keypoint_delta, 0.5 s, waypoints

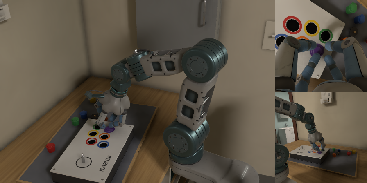R -138 718 985, -31 93 22, 57 -1 82, 34, tips 0 -28 156, 26 0 156, 0 25 157, -16 0 156. Base. Camera 821, -2 51 86, 100 4 0

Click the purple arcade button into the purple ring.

R500522500514500521486500479t500513501i489500501m500489501r503500501 B500500500
